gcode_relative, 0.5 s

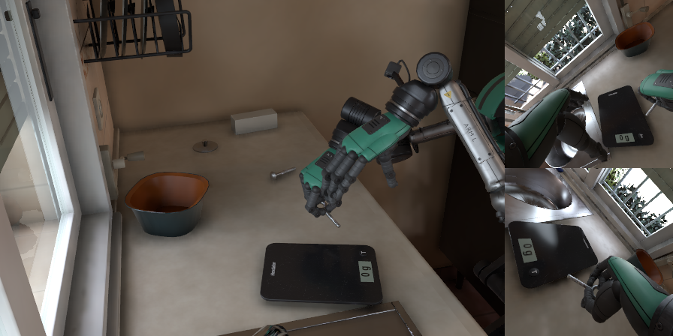R 592 -79 959, -2 0 -100, 94 33 -1, 0, tips 18 37 106, 19 54 108, 7 45 63, -10 43 56, -22 42 51. L 584 74 1112, 0 0 -100, -100 0 0, 96, tips 15 12 123, 21 -106 124, 4 -106 125, -13 -107 122, -28 -104 102. Camera 902 776 1557, -16 -87 -47, -98 21 -5

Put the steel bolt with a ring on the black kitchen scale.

T1 G91 G1 X29.3 Y85.6 Z-36.1 A-0.1 B0.0 C-4.0 S0.1
T2 G91 G1 X0.0 Y-0.1 Z0.0
